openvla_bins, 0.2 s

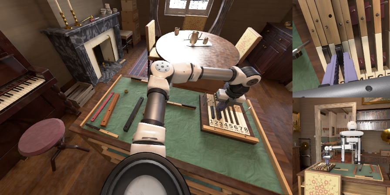R 417 61 607, 1 66 75, 96 22 -20, 11. Base. Head -1 47. Camera 572, 0 -68 -74

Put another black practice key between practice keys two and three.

128 130 130 126 128 128 0 128 128 128 128 128
